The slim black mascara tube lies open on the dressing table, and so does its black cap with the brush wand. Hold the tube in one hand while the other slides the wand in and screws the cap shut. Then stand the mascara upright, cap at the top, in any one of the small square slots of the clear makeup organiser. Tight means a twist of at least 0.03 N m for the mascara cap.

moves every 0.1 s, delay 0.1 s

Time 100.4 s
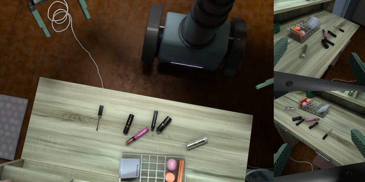C582 R453684320537548421418477447110e457696423 L592701267411529464463502593110e637737340

hold
R500501499 L498501500497501498500
R501503497501501500492 L495503500491502495492
R502508493502503499500 L489506499481504489500
R503513488503505499487 L483509498470506483487
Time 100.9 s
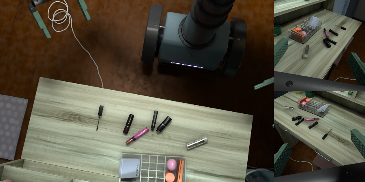C582 R454686318536549421417478449102e457696423 L589703267412531463467519593102e638737341

R504517485504507499500 L479511498462508477500
R505518484504507499493 L476513498458510473493
R505519483504507499500 L475513499456513470500
R504519483504507499493 L474513498457514469493
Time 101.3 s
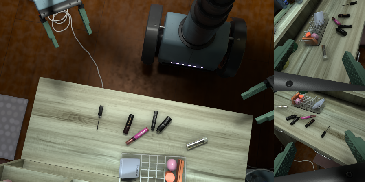C582 R456693311529553420412482456089e455694422 L579708266419538455499575566089e644737342

R504519483505507498500 L475513498459515469500
R505519483505508498493 L475514498460516467493
R505519483505508499500 L475514498461517466500
R504519483504507499493 L475513499463518466493
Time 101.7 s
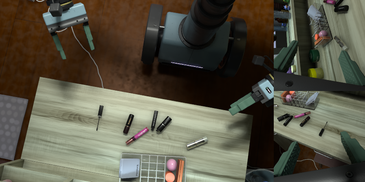C582 R458702304521558422407487465075e452690419 L568714265428546448550586507075e650734335

R504519483504507499500 L475513499464519465500
R504519483504508499493 L475514499466521463493
R503518486504507499500e495503485 L477513499470520466500
R502516488504506499500e506531481 L481511499475518470500
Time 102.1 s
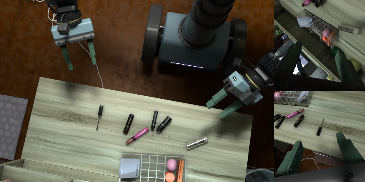C582 R459710297514563423404490474061e448688413 L558720265438553442579540453061e652727322

R503514489504506498494e518554475 L482510500479517473494
R504515487503506498500e526560468 L480511499478519470500
R505517484504506499493e531556463 L477512499475522465493
R506519483505507499500e532548461 L475513500474526461500
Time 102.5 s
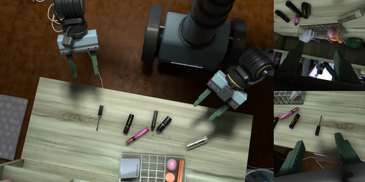C582 R461717292509567426402493483048e458711400 L549724264447559439566484427048e647719310

R506519483505507499493e531538463 L475514500476527460493
R505520483504507498500e530531467 L475514500478528460500
R504519484504507498493e529525469 L475513499479530460493
R505519484505508499500e528520471 L475514499481531459500
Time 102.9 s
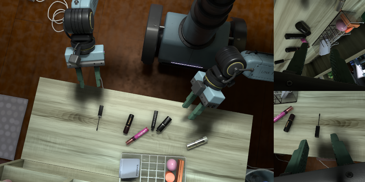C582 R463724285504571429400496491034e468723388 L540729264457565437516437424035e638709299

R505519484505508499497e527516473 L476515500483531459497
R505521484504507499500e527514476 L476515501485533459500
R504522485504507499500e526512478 L477516500486534459500
R504523486505508499500e526510480 L478517500488535460500
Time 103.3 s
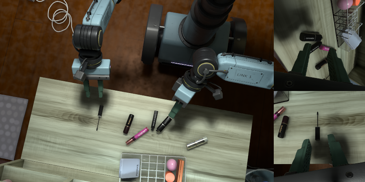C582 R465733278497575434400498502031e480730377 L529736264470572438443434451031e623694291

R504523486505508498496e525508481 L478519500490535460496
R505523487504507498500e524506483 L479518501492534462500
R504522488504506499500e523505484 L481517501494533465500
R503517490503505500500e519503487 L486513500496526473500
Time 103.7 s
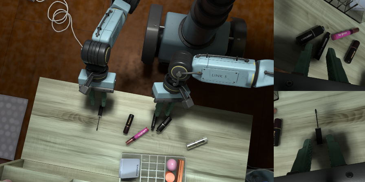C582 R467744272492580441401500514027e493734366 L519744264483578440402483505027e601681294

R502510493502503500500e514502490 L491508500498517482500
R501505497e509501495 L495504501499509491500
R501502500500501500500e504501498
R500500500
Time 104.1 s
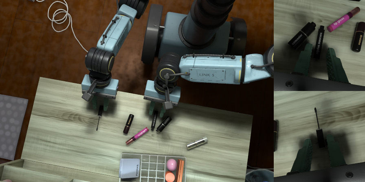C582 R467747270490581443401500517027e497735364 L517747264487579441402500522027e595680296

hold
hold
hold
R499501499 L500501498
R499504497e507500495 L499503495
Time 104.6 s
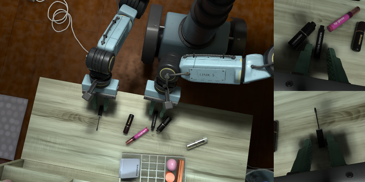C582 R467747270490581443401500517027e497735364 L517747263487579441402500522027e595680296

R499508496e512501494 L499507494
R500512496e512502495 L499511495500501500500
R499513497e511502497 L499512496
R499512498e511501498 L499512498
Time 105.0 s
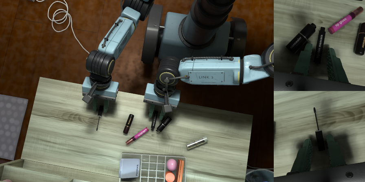C582 R467751268490581443401500517027e502736362 L516751261486579441403500522027e594683298

R500509499e510501498 L499509499
R501506500e509501497 L500506499
R500503500
hold
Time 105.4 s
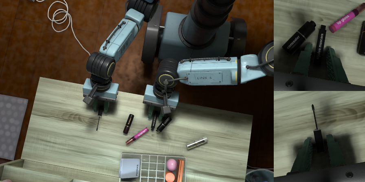C582 R467754268490581442401500517027e505736361 L516754261486579441403500522027e594684299

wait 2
R500500500500500500495 L500500500500500500495
hold
R500500500500500500495 L500500500500500500495
R500500500500500500495
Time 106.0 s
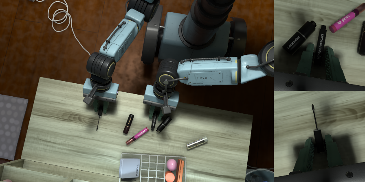C582 R467754268490581442401500517019e505736361 L516754261486579441403500522017e594684299

R500500500500500500495 L500500500500500500495
R500500500500500500495
R500500500500500500496 L500500500500500500496
R500500500500500500496
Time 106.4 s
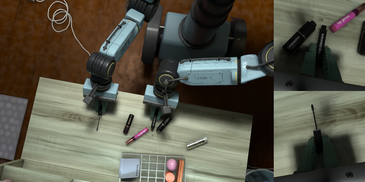C582 R467754268490581442401500517013e505736361 L516754261486579441403500522013e594684299

R500498500 L500498500500500500496
R500494500e505499495 L500495500
R501489500500500500505e509498490 L500489500
R502484499500498501500e511497487 L501483499499502500500
R504482499500495503500e510497487 L502482498497506499500
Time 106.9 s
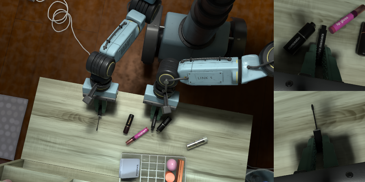C582 R467752268490581442401500517012e507736359 L516751261486579441403500522013e594683298

R507483498499491504500e506498491 L503485497495510499500
R509486497499488506500 L504489496494513499500
R510489497499485507500 L504492495493515499500
R512491497498484507500 L504494495493516498500
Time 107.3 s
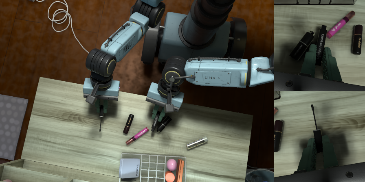C582 R470744267493580440400492502012e508735356 L517744259477575438407503538013e601677292

R512491497498484507500 L504494495492517498500
R512491497498484508500 L505494495492517499500
R511491497498483508500 L505494496493517499500
R512491497498483507500 L504494496493516499500
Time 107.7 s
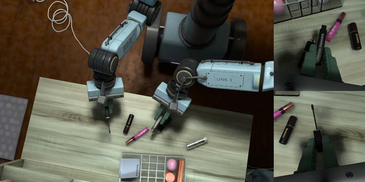C582 R475740266499578437404481479012e505735357 L519742257463568437420511559013e609674288

R512490497498484507500 L504494496492516499500
R512490497498484508500e483497504 L505494496492517499500
R512491497498484508500e479496505 L505494497492517499500
R512492497499484507500 L504494497492516498500
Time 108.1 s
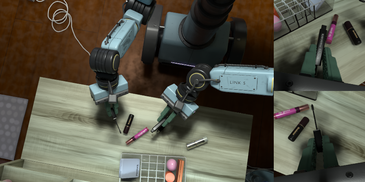C582 R480736264504576436413471460012e501734358 L521739256451563439434519573013e615671286

R512492497498484507500 L504494497493516498500
R512491497498484508500 L505494496493517499500
R511491498498484508500 L505494496492517499500
R512491498499483507500 L505494497492517499500
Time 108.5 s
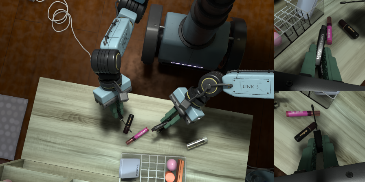C582 R486732263512576436432459439012e493732358 L523736254436557448457531585013e624667284

R512491498499483507500 L505494498493516499500
R512491497498484508500 L505494497493516499500
R512491498498484508500 L505495498492517499500
R512491498498484507500 L505495498492517499500
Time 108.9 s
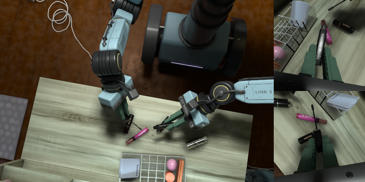C582 R491729262519576438453451426012e489730356 L525734253426553458479541589013e630665283

R512491498498484507500 L506494497492517499500
R511492498498484507500 L505494497493516499500
R510492498499485507500 L506495498493515499500
R508494499499488506500 L505497499494512499500
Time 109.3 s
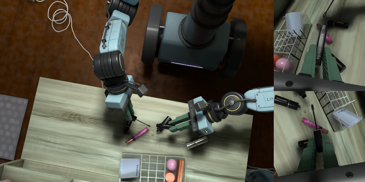C582 R496725261525577441478446419012e485727352 L528732252418550472502552586013e635665283

R506496499499492504500 L503498499496508499500
R503498499 L501498500498504499500
R501499500500499500500
L500500500
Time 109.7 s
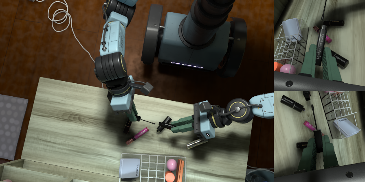C582 R498724261527578443488444418012e484725351 L529731252416550478511556582013e637665283

R500500500
hold
R501501500
R503501502
R505502503
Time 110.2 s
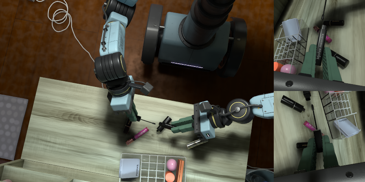C582 R498724261527578443488444418012e484726352 L529731252416550478511556582013e637665283

R507503502499501499500
R509503501
R510502499
R511502497
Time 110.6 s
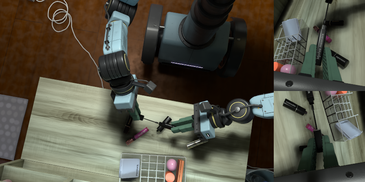C582 R501725262527577442487443419012e486727353 L529731252416550478511556582013e637665283

R514503496
R517504495
R519504494
R516504494
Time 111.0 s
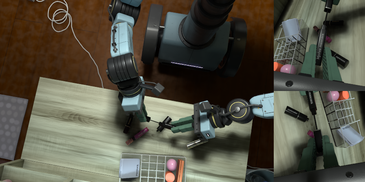C582 R508726260527577442487444418012e490728351 L529731252416550478511556582013e637665283

R512503496
R507502498
hold
hold
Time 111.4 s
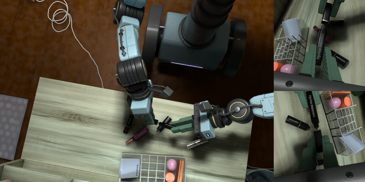C582 R512727258527577442487443419012e492728350 L529731252416550478511556582013e637665283

hold
R502501500
R503501499
R506502498
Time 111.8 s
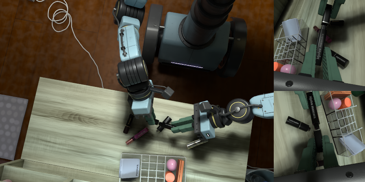C582 R513728258527577442487443419012e493729350 L529731252416550478511556582013e637665283

R507502498500501500500
R506501498501501500500e500499497
R504501499504501499500
R502500499509502497500
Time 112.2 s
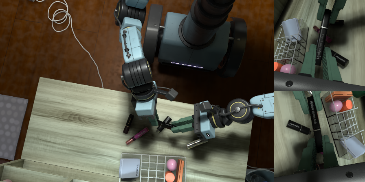C582 R515728257527578444486446417012e493728348 L529731252416550478512556582013e637665283

R502500500514503495500
R502500500517504494500
R501500500518505494500
R502500500518505494500e496483479
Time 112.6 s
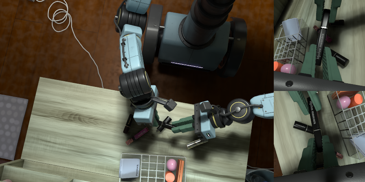C582 R515728257530587462478467408012e495723339 L529731252416550478511556582013e637665283

R502500500518504494500e487480481
R501500500517504494500e484478483
R502500500517504494500e486478484
R502500500514504495500e488481487
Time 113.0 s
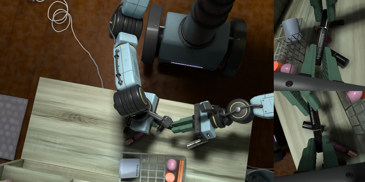C582 R515728257535592481472491405012e490716333 L529731251416550478511556582013e637665283

R502500500510503496500e491486491
R501500500505501498500
hold
R502500500
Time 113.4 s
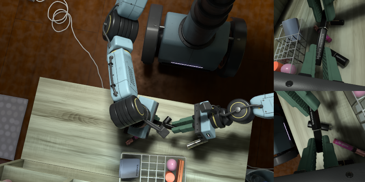C582 R515728257538592491469504405012e486710329 L529731251416550478511556582013e637665283

hold
R502500500500500499518
hold
hold
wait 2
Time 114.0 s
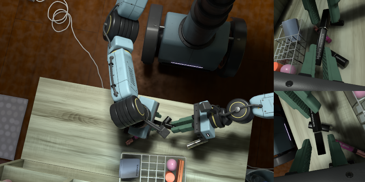C582 R516728257539592491469504405030e487710329 L529731252416550478511556582013e637665283

R499500500499500497500e495500503
R499500500498501494500e492502506
R499501500497501489500e489504510
R501500500495500485500e487505514
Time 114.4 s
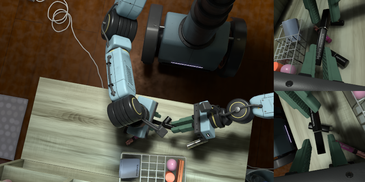C582 R516728257545589489468504405030e484711331 L529731252416550478511556582013e637665283

R500500500494500483500e487506516
R500500500494501482500
R500501500495501482500
R500500500495501482500
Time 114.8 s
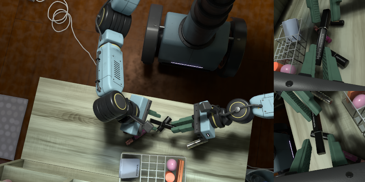C582 R516728257563576483469504405030e481713336 L529731252416550478511556582013e637665283

R500500500494501483500
R501500500494500483500
R501500500494500483500
R501500499495501482500
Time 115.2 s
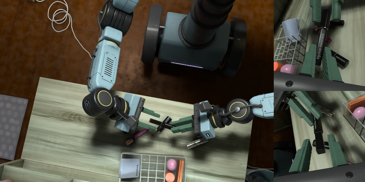C582 R516728257581553476469505405030e483719342 L529731252416550478511556582013e637665283

R501500500495501482500
R501500500495501483500
R500500499495500487500
R501500500494499492500
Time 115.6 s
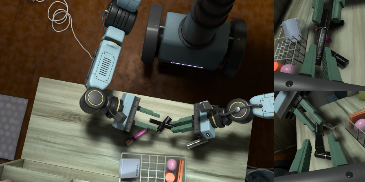C582 R516728257591529471469505405030e487722343 L529731252416550478511556582013e637665283

R501499500483496500500
R500500500468493508500
R500500500457490513500
R500500500451488515500
